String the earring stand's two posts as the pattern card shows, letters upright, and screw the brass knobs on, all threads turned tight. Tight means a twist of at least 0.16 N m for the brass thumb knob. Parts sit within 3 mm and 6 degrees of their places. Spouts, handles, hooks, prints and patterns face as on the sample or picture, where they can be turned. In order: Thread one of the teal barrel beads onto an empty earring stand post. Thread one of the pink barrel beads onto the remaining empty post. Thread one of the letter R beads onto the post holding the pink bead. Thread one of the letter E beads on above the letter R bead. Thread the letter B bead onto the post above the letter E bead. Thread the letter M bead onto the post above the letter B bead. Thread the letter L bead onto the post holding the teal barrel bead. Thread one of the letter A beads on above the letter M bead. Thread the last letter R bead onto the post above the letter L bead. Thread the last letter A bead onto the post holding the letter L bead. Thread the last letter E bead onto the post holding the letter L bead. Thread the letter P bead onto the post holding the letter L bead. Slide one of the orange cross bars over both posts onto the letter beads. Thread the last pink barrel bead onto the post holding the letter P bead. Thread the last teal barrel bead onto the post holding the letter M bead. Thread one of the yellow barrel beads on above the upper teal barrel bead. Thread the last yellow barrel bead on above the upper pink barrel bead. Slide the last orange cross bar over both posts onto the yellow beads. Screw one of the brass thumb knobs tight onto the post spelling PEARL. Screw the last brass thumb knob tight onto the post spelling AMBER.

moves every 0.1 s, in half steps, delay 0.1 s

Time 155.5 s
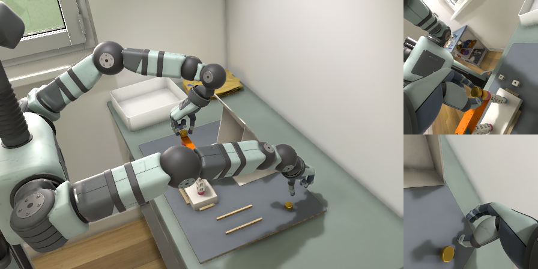C535 R558701458499600500577500564039t512513605i520565605m505565605r492534555e479632407 L476665486499600499599501517015t512480604i512442606m506463558r492465551e430607495

L496498502501396498500i500496499r500501503
L496498502500392500500t501500500i500499500m500500503r500501503
L497498500500392500500i500501500r500500502
L497498500498392499500m499500502
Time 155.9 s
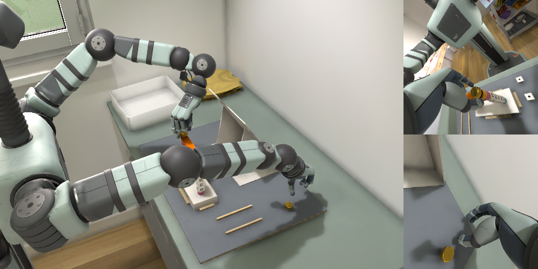C535 R558701458499600500577501564039t512513605i520565605m505565605r492534555e479632407 L476665486499600500557501582020t512483604i512437605m506463561r492466554e422602509

L497498500498392499500r500500501e433484572
L497498500500392500500
L498498499501392498500m500500501
L500498497501392498500e440488540
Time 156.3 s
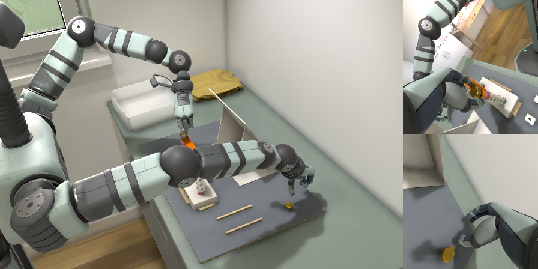C535 R558701458499600500577501564039t512513605i520565605m505565605r492534555e479632407 L476665486499600500479500598019t513483604i513438605m505463562r492466555e407597524

L498500499500392500500
L500500500500392500500
L501498498501390498500
L500498497501390498500
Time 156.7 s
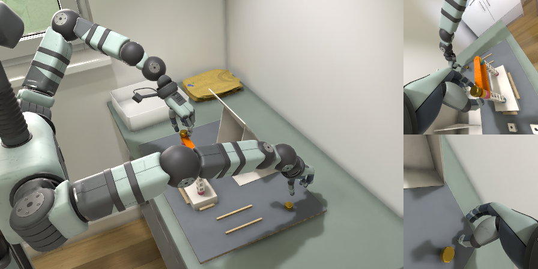C535 R558701458499600500577501564039t512513605i520565605m505565605r492534555e479632407 L476665486499600500414499552019t513483604i513438605m505464562r492466555e396593529

L500498497501390498500
L500498497500390500500
L500498497500392500500
L501498498500390500500
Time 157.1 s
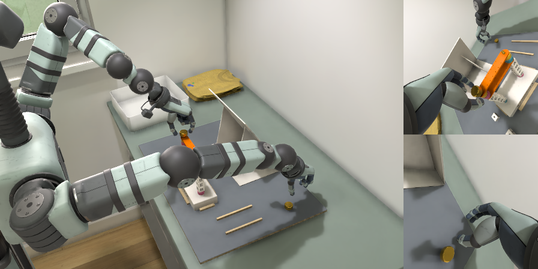C535 R558701458499600500577501564039t512513605i520565605m505565605r492534555e479632407 L476665486499600500404499473019t513483604i513438605m505464562r492466555e398583512

L500500500501390498500e560508390
L498500499501390498500
L496500499500404500500
L496500499500426500500e536528425
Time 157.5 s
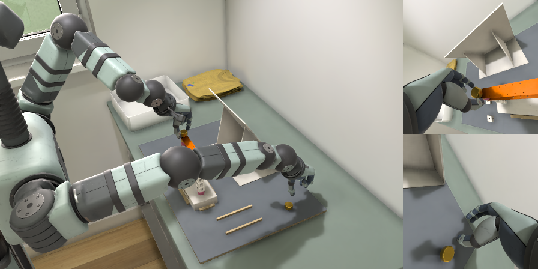C535 R558701458499600500577501564039t512513605i520565605m505565605r492534555e479632407 L476665486499600500454500411019t513483604i513438605m505464562r492466555e411584488

L496498502501456498500
L497496500501482498500
hold
hold
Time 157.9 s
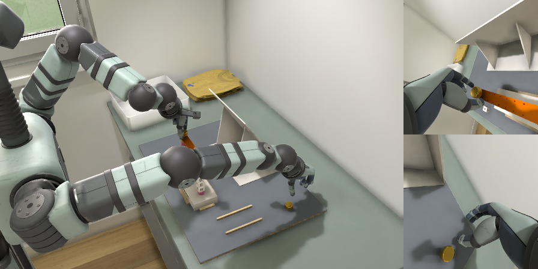C535 R558701458499600500577500564039t512513605i520565605m505565605r492534555e479632407 L476665485499600500481500402019t513483604i513438605m505464562r492466555e415588477

hold
hold
L496502502t500498500i500501500
Lt500495500i500504500
L498502503
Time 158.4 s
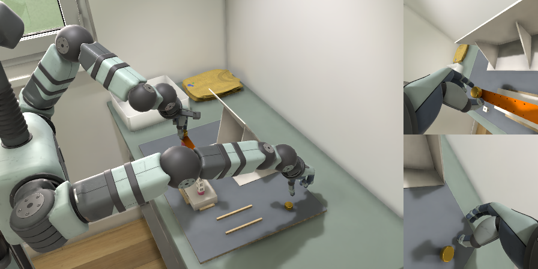C535 R558701458499600500577501564039t512513605i520565605m505565605r492534555e479632407 L476665486499600500480500402018t513482604i513438605m505464562r492466555e416588477

L499500502t500496500i500504500
Lt500498500i500504500
L497498500498504499500t500501500i500504500
L497500500498524499500i500505500
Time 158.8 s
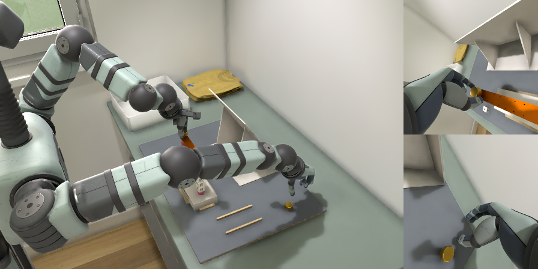C535 R558701458499600500577500564039t512513605i520565605m505565605r492534555e479632407 L476665486499600500480500402012t513479605i513443605m505464562r492466555e416588477

L496500502500548500500t500498499i500502499
L496500502500576500500t501494499i501504499m500500498r500500498
L497500500500598500500t500494499m500500497
L497498500498608499500r500500497
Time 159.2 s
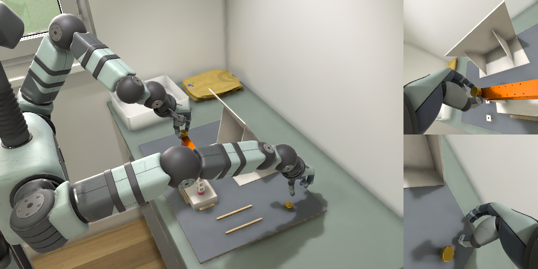C535 R558701458499600500577500564039t512513605i520565605m505565605r492534555e479632407 L476666486499600500440500420012t513478604i513444605m505463561r492466554e410583486

L497500500497608500500m500500497
L499500502500608500500t500496499r500499498
L497500500500610500500
L497498500500610500500
